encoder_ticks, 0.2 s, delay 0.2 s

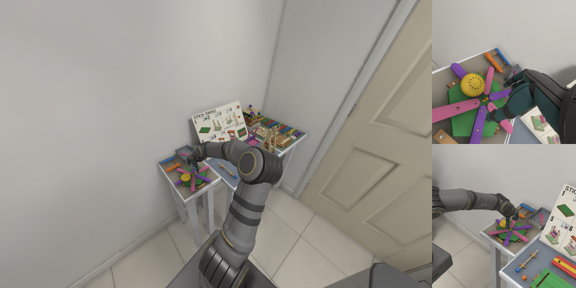R joints 89 36 63 109 -31 22 -11, 473 -229 854, 0 -2 -100, 100 -7 0, 44, tips 13 1 105, 13 78 105, 5 36 62. Torso joints 453. Base. Camera -1 94 1440, 54 -58 -60, -73 -68 0
3061,2454,2767,3288,1697,2301,1919,44,13,1,105,13,78,105,5,36,62,453,0,0,2048

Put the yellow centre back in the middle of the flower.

3028,2436,2785,3336,1711,2278,1931,45,13,0,105,13,78,105,5,37,62,453,0,0,2048
